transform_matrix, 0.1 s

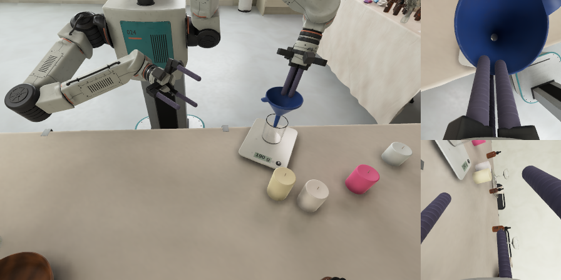R 435 166 164, 62 77 -14, -31 41 86, 116. L 451 490 186, 35 -23 -91, -11 -97 20, 11. Camera 1041 182 603, -68 7 -73, 6 100 3
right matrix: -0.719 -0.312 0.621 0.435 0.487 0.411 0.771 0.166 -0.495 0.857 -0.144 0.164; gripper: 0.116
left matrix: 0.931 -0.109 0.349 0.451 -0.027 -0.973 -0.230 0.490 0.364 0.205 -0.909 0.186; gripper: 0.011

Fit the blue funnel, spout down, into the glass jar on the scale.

right matrix: -0.719 -0.311 0.622 0.435 0.488 0.411 0.770 0.166 -0.495 0.857 -0.144 0.164
left matrix: 0.934 -0.107 0.341 0.452 -0.029 -0.974 -0.226 0.490 0.356 0.202 -0.913 0.166; gripper: 0.000
